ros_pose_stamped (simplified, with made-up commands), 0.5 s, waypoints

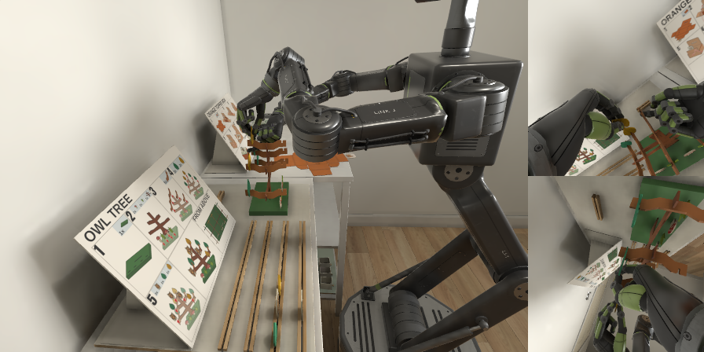R 567 -28 256, 40 82 40, -5 46 -89, 0, tips 33 78 95, 29 110 122, 5 40 64, -10 37 59, -22 37 55. L 550 37 278, 8 0 -100, -100 -1 -8, 0, tips 15 -41 125, 23 -55 125, 6 -53 125, -10 -43 55, -22 -42 51. Base. Camera 320 880 554, 21 -87 -44, -98 -20 -7
right_pose: {position: {x: 0.5668, y: -0.0278, z: 0.2557}, orientation: {x: -0.514, y: 0.189, z: -0.085, w: 0.833}}
right_gripper: {position: 0.0000}
right_thumb: {thumb_x: 0.0332, thumb_y: 0.0777, thumb_z: 0.0946}
right_index: {index_x: 0.0287, index_y: 0.1097, index_z: 0.1216}
right_middle: {middle_x: 0.0054, middle_y: 0.0399, middle_z: 0.0641}
right_ring: {ring_x: -0.0097, ring_y: 0.0375, ring_z: 0.0588}
right_little: {little_x: -0.0219, little_y: 0.0373, little_z: 0.0547}
left_pose: {position: {x: 0.5502, y: 0.0373, z: 0.2784}, orientation: {x: -0.709, y: 0.704, z: -0.026, w: 0.028}}
left_gripper: {position: 0.0000}
left_thumb: {thumb_x: 0.0150, thumb_y: -0.0409, thumb_z: 0.1248}
left_index: {index_x: 0.0234, index_y: -0.0552, index_z: 0.1253}
left_middle: {middle_x: 0.0056, middle_y: -0.0527, middle_z: 0.1255}
left_ring: {ring_x: -0.0098, ring_y: -0.0428, ring_z: 0.0555}
left_little: {little_x: -0.0219, little_y: -0.0422, little_z: 0.0506}
base: {forward: 0.0000, left: 0.0000, turn_left: 0.000}

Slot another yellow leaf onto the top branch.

right_pose: {position: {x: 0.5668, y: -0.0284, z: 0.2558}, orientation: {x: -0.514, y: 0.188, z: -0.085, w: 0.832}}
right_thumb: {thumb_x: 0.0333, thumb_y: 0.0785, thumb_z: 0.0939}
right_index: {index_x: 0.0288, index_y: 0.1099, index_z: 0.1217}
right_middle: {middle_x: 0.0054, middle_y: 0.0399, middle_z: 0.0640}
right_ring: {ring_x: -0.0096, ring_y: 0.0371, ring_z: 0.0593}
right_little: {little_x: -0.0216, little_y: 0.0373, little_z: 0.0550}
left_pose: {position: {x: 0.5685, y: -0.0084, z: 0.2860}, orientation: {x: -0.706, y: 0.707, z: -0.029, w: 0.034}}
left_gripper: {position: 0.0005}
left_thumb: {thumb_x: 0.0152, thumb_y: -0.0559, thumb_z: 0.1189}
left_index: {index_x: 0.0218, index_y: -0.0488, index_z: 0.1232}
left_middle: {middle_x: 0.0052, middle_y: -0.0432, middle_z: 0.1206}
left_ring: {ring_x: -0.0099, ring_y: -0.0430, ring_z: 0.0552}
left_little: {little_x: -0.0215, little_y: -0.0422, little_z: 0.0507}
base: {forward: 0.0000, left: 0.0001, turn_left: 0.000}
